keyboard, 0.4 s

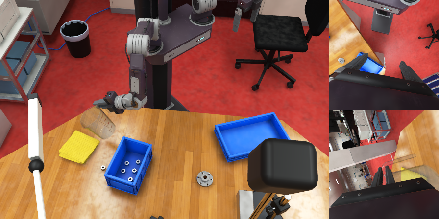R -334 1185 939, -83 48 29, 45 88 -15, 12. L 371 878 1175, 0 100 0, 78 0 62, 110. Camera 1373, 0 79 61, 100 0 0

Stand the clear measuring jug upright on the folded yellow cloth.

R> a56 r2 s34 i1 q11 j12 x12
